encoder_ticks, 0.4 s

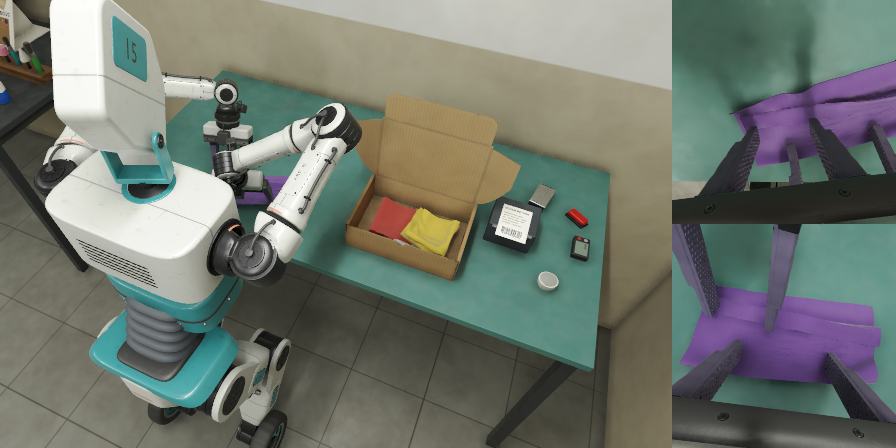R joints 113 10 -116 126 -114 62 -77, 384 21 18, 43 17 -89, 36 -93 0, 111. L joints 99 26 -106 88 120 -86 -110, 408 97 27, -36 -9 -93, 25 -97 0, 67. Torso joints 258. Base. Camera -360 -579 1018, 58 25 -77, 40 -91 1
3334,2159,731,3478,754,2759,1171,111,3177,2349,842,3044,3412,1072,802,67,258,0,0,2048

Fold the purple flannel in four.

3330,2157,726,3474,757,2757,1168,112,3163,2348,839,3042,3401,1082,799,67,257,0,0,2048
